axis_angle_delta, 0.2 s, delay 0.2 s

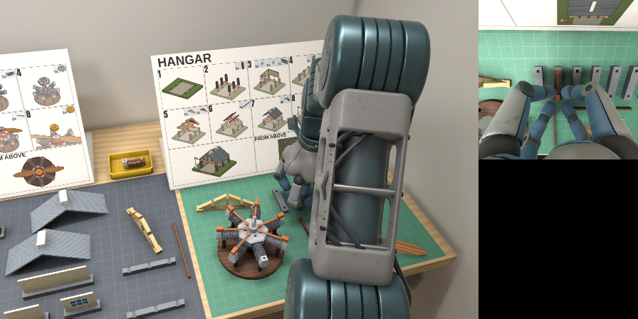R 536 -296 33, 0 0 -100, -80 -60 0, 22, tips 0 -21 157, 21 0 157, 0 20 157, -20 0 157. Base. Camera 74 101 688, 65 -33 -68, -42 -91 5

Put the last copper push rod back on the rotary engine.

position: 0.0 0.0 -0.7; rotation: -0.55 -0.82 0.18 0.1; gripper: 0.9; thumb: 0.0 0.7 0.0; index: -0.8 0.0 0.0; middle: 0.0 -0.8 0.0; ring: 0.8 0.0 0.0
